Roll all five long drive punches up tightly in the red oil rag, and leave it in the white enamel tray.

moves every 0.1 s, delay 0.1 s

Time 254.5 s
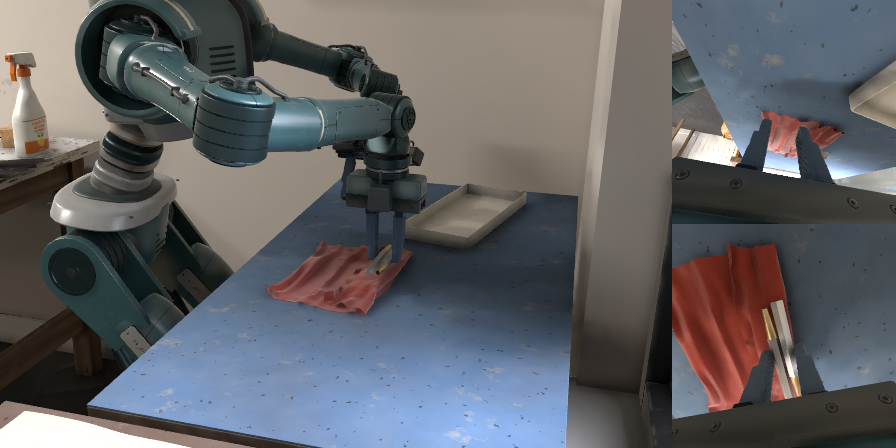C518 R517607536500600500594500467026e469544478 L508601589480582446593500464030e508558693

hold
hold
hold
hold
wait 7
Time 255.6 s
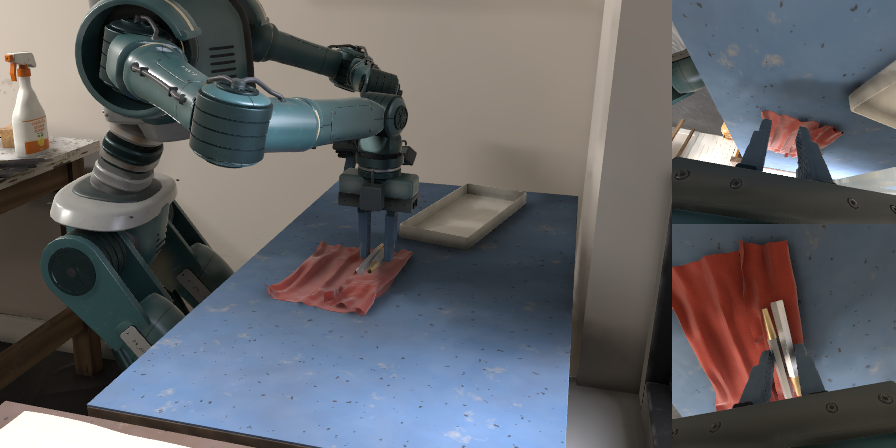C518 R515607537500600500594500467026e468544478 L508600589480582446593500464030e508558693

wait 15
R499504501500502500500
R498508501500504500500
R498509500
R500507500
R500505500
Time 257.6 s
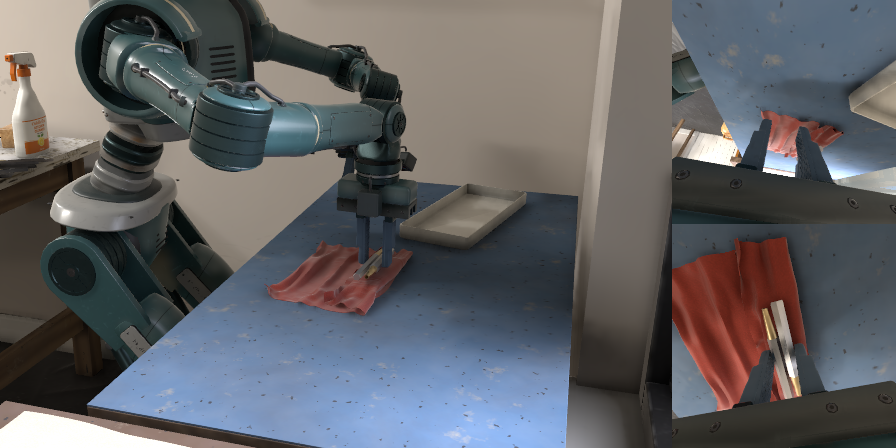C518 R514610537500600500593500464026e468546478 L508601589480582446593500464030e508558693

R500503500
R500501500
hold
hold
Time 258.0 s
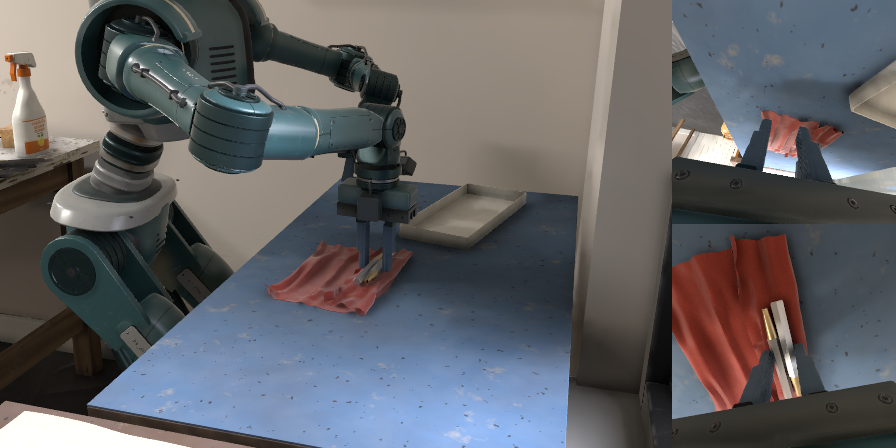C518 R515611537500600500593500464026e468546478 L508600589480582446593500464030e508558693

hold
hold
hold
hold
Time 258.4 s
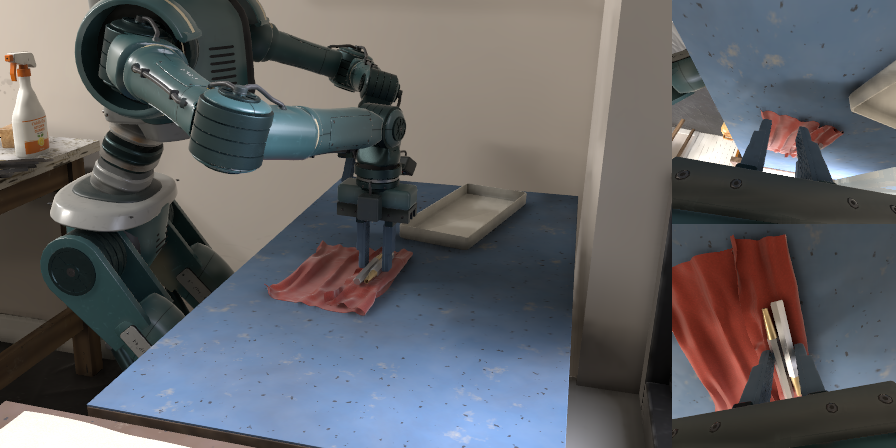C518 R515611537500600500593500464026e468546478 L508601589480582446593500464030e508558693

hold
hold
hold
hold
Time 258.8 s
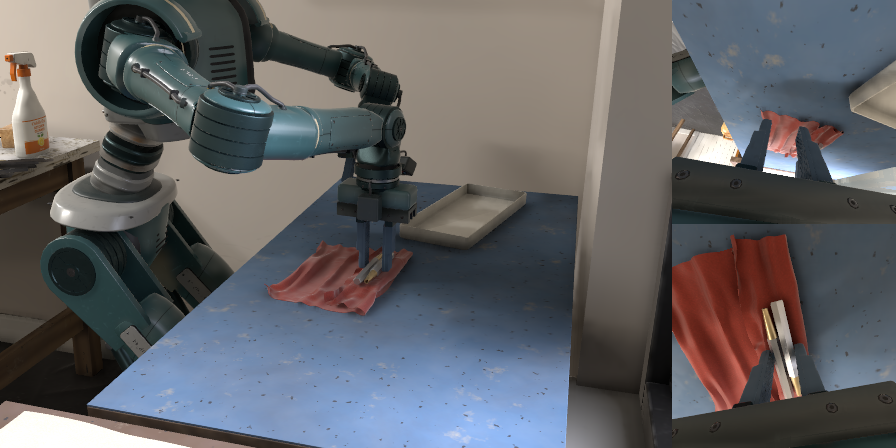C518 R514611537500600500593500464026e468546478 L508600589480582446593500464030e508558693

hold
hold
hold
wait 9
R500500500500501500510
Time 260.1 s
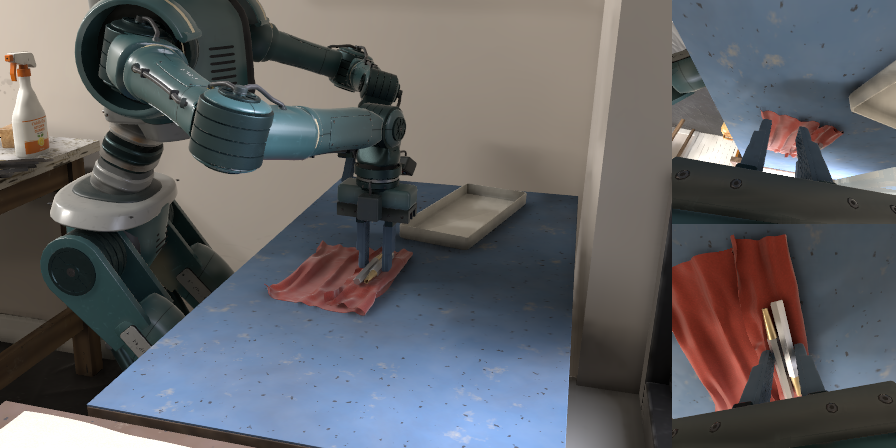C518 R514611537500600500593500464026e468546478 L508600589480582446593500464030e508558693

R500500500500501500509
R500499500
hold
hold
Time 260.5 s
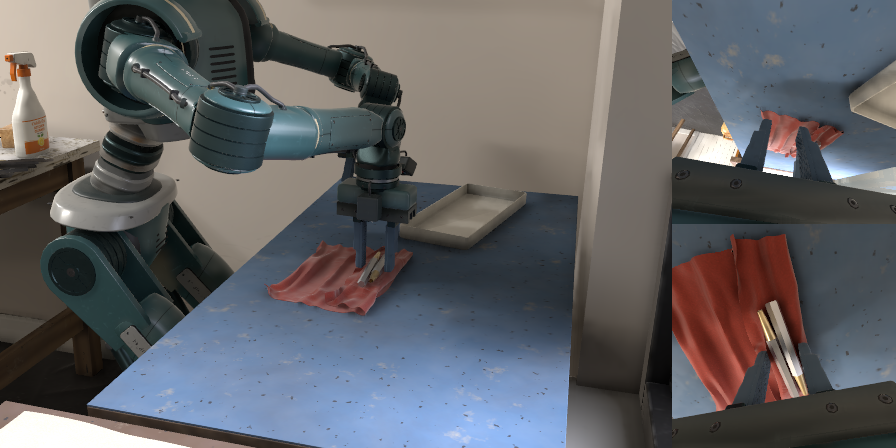C518 R514611537500600500593500463035e468546478 L508600589480582446593500464030e508558693

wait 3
R500497500500500500503
R500492500
R500484500
R497479499502499499496 L499500498500500500504
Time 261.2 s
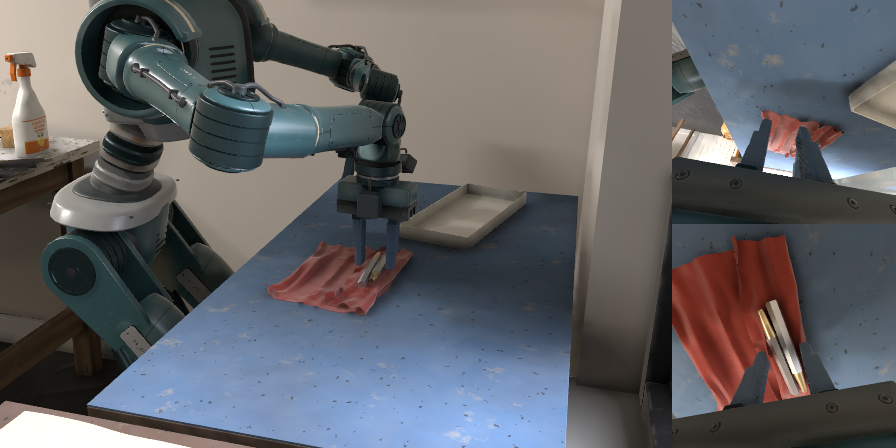C518 R514609537500600500593500463038e468546478 L508600589480582446593500464030e508558693

R484484496508499497500 L493503490
R470493492514500495500 L486506481
R459502489519500493500 L482508474
R453505488521500492500 L481508472
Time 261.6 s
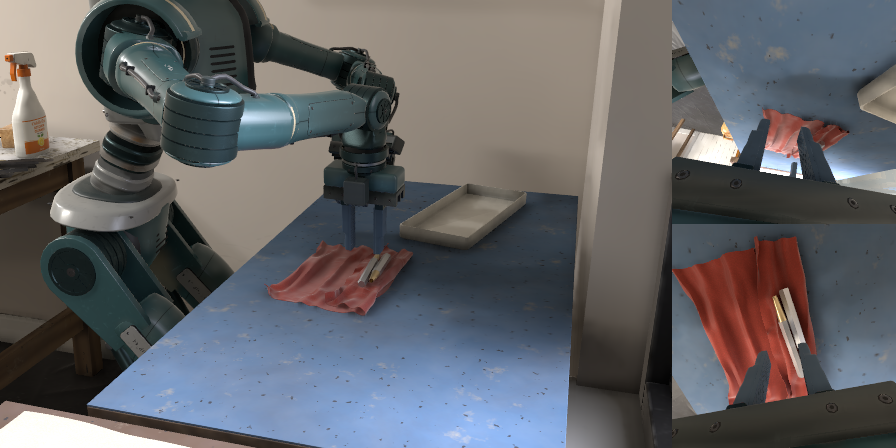C518 R508603535504599511593500464034e457543472 L505602585480582446593500464034e510559690

R451507488522499491500 L481509473
R452506488522499491500 L481509473500500501500e507506472
R458505489519500492500 L484508476e505506474
R466504490516500494500 L486507479
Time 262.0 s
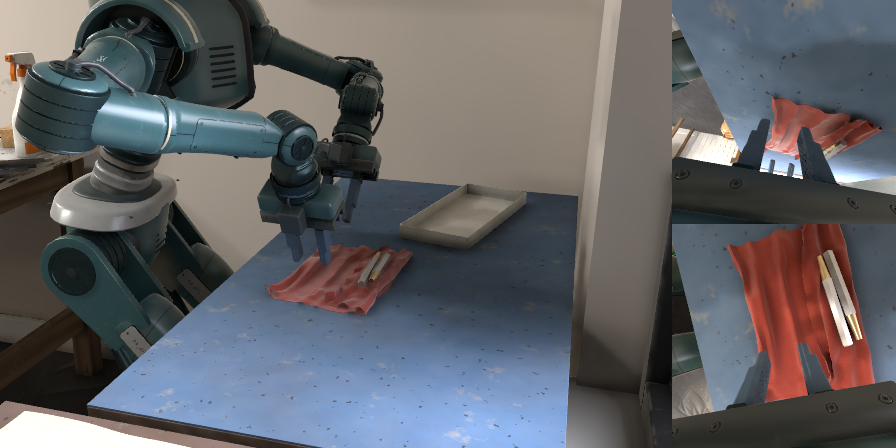C518 R488606530515590541594500465034e421536465 L498606573480582446594500465034e513563678

R480503494509500496500 L491504488
L497501495
hold
hold
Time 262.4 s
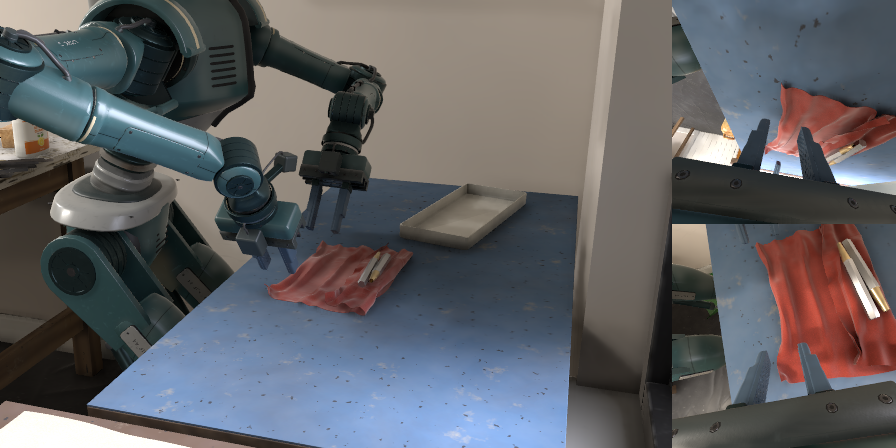C518 R479607527521582554593499464034e406529468 L494607567479582447594500465034e514565672

R496505502 L499506501
R493509503 L498512501
R494512503 L498514501
R497512501 L499512500
